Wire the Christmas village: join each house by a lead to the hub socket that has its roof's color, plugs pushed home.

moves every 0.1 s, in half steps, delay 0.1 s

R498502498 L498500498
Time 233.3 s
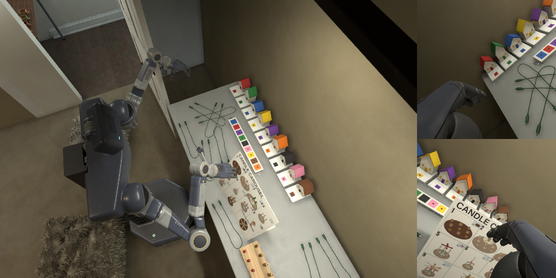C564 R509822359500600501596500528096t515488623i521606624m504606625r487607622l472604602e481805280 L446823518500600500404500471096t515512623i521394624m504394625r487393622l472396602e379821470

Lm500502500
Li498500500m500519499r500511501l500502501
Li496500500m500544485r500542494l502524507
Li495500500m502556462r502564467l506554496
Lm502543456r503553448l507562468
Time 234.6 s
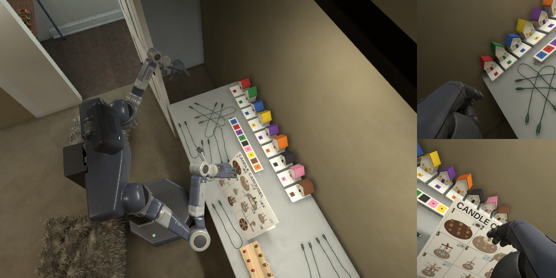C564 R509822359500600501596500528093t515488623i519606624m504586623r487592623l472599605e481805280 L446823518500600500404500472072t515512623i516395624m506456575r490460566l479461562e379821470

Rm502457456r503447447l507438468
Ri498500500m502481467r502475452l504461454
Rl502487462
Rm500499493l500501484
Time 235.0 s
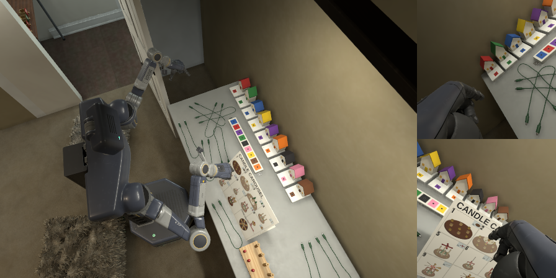C564 R509822359500600501596500528072t515488623i516605624m506544579r490540568l478539566e481805280 L446823518500600500404500472072t515512623i516395624m506456575r490460566l478461560e379821470

Rm500500496l501500495
R500508496r500500499 L500506496
R500520496l501500498e502516500 L500520496e502516502
R498536498e504530502 L498536498e502532504
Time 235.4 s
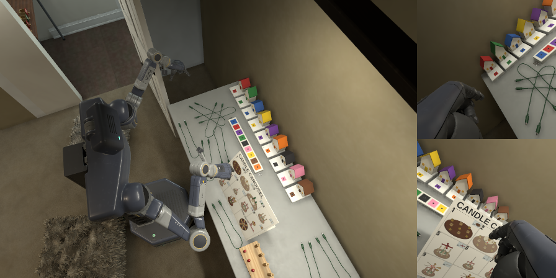C564 R509824359500600501596500528072t515488623i516605624m506544575r490540566l479539561e481807280 L446825518500600500404500471072t515512623i516395624m506456575r490460566l478461560e379823470

R498542498l500500499e504536504 L498540498e500536506
R500534498e504530502 L500532498e500528506
R498518498e504516502 L498518498e502516506
Le502502504
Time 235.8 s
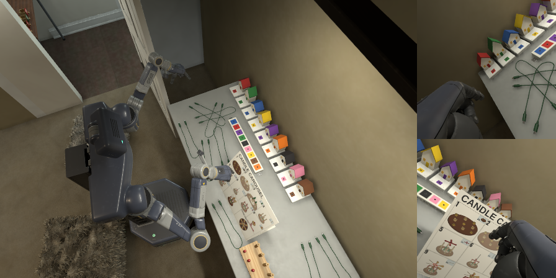C564 R509831359500600501596500528072t515488623i516605624m506544575r490540566l478539560e481814280 L446832518500600500404500471072t515512623i516395624m506456575r490460566l478461560e379830470

hold
hold
hold
R494502476492488497500t500502500i500499500 L512514471498502498500t500498500i500501500
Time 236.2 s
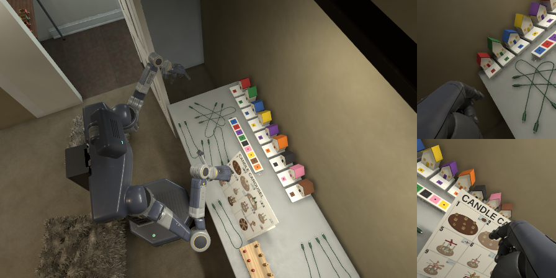C564 R509831359500600501596500528072t515488623i516605624m506544575r490540566l478539560e481814280 L446832518500600500404500472072t515512623i516395624m506456575r490460566l478461560e379830470

R489500455483474493500t500510501i499491501 L523526440494504498500t500490501i499509501
R483504435479462490500t500512501i499489501 L534536415490504497500t500488501i499511501
R478512425475456486500t500513499i500485496 L541542401490504497500t500487499i500515496
R476522424475456484500t500512493i500486490e438494421 L544546392488506497500t500488493i500514490e513542457
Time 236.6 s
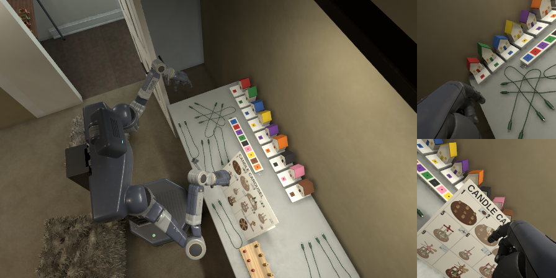C564 R506831347509599486585499552054t515500624i515593625m506544575r490540566l478539560e473813268 L453839501502600494403500474054t515500624i515407625m506456575r490460566l478461560e381839463

R477528430477458484500t500513486i501485483 L546546392488506497500t500487486i501515483e513538457
R482526445483468487500t501512485i501489487 L546546394488506497500t501488485i501511487e514538453
R487522465489478491500t501511488i501490492 L544548396486506497500t501489488i501510492e516536449
R495514482496488494500t501513494i501490498 L544548396486506497500t501487494i501510498e516532447
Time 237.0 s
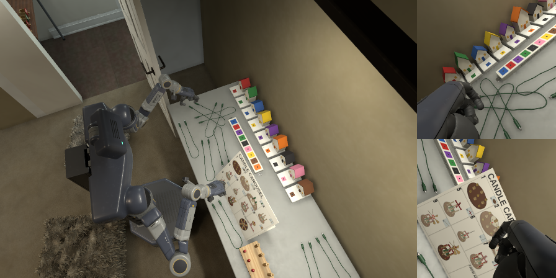C564 R503836334524594477570500571029t516516609i516576608m506544575r490540566l478539560e458813255 L463849477503599484402500479029t516484609i516424608m506456575r490460566l478461560e384848451

Rt501509498 L544548396488506497500t501491498e514530447
Rt501507499 L544548396488506497500t501493499
Rt500502500i500499500 L544548396488506497500t500498500i500501500
Rt500502498i501493497m500500498r500501498l501500499 L544546396488506497500t500498498i501507497m500500498r500500498l501500498
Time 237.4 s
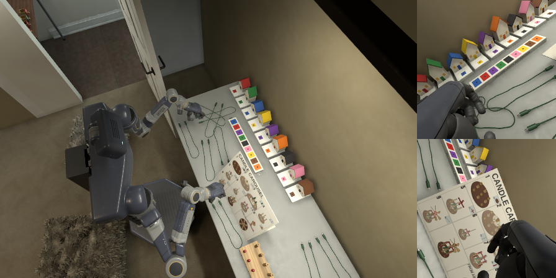C564 R503837334525594477569500573016t517525606i517569608m506544575r490540566l478539560e457814254 L473860454504597474401500483016t517475606i517431608m506456575r490460566l478461560e387854438

Rt500498500i501497500m500500499r500501500 L544546394488504497500t500502500i501503500m500500499r500499500l500500499
Rt500502500 L544548394486504497500t500498500
Rt501506499i501495499r501500500 L544548396486506497500t501494499i501505499r500499500
Rt502518493i503485492m500500497r500500497l500500498 L544548396488506497500t502482493i503515492m500500497r500500497l501499498e502504480
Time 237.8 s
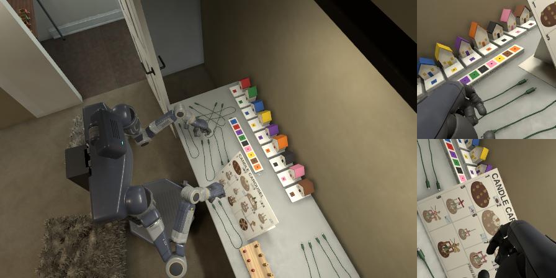C564 R503837334525594477569500573012t517527606i518565607m506544573r490541566l479539559e457814254 L483870430504593464401499487012t517473606i518435607m506456573r490459566l478461559e388857427

Rt500502499i500498499m500500501r500499500l500500501 L544548396488506497500t500498500i500502500m500500501r500501500l501500500
Rt499496502i498506503r500500501l500500501 L543546402488504497500t499504502i498494503
Rt499491504r500500502 L539542409488504497500t499509504r500500502
L529534430492504499500l500500501
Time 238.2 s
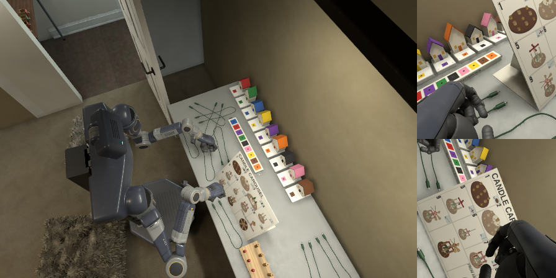C564 R503837334525594477569500573009t517530606i518564607m506544574r490540566l479539560e457814254 L492879408504590456400500491009t517470606i518436608m506456574r490460566l479461559e390858425

L518524452494502498500
L508512477
hold
hold
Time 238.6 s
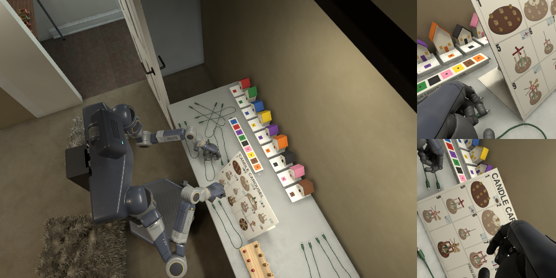C564 R503837334525594477569500573012t517528606i517566608m506544574r490540566l479539560e457814254 L495882401503588453400500492012t517472606i517435608m506456574r490460566l479461560e391857426

hold
hold
hold
R496504500 L498502502
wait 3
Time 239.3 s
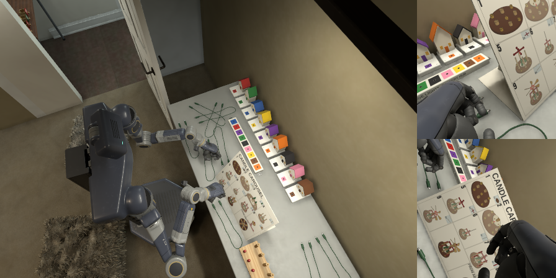C564 R502837334525594477569500573012t517528606i517566608m506544574r490540566l479539560e456814254 L495882401504588453400500492012t517472606i517435608m506456574r490460566l479461560e391857426

B503499502
B514498506
B527496512
B539494517
